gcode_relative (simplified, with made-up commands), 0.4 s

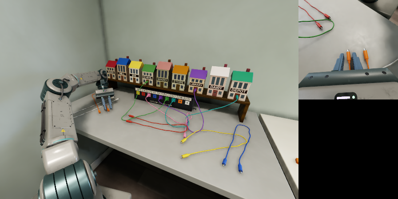R 555 158 19, -50 -40 -77, -62 78 0, 24. Base. Camera -112 -253 430, 88 19 -43, 21 -98 1

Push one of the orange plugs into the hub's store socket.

G91 G1 X-0.1 Y-0.4 Z-3.0
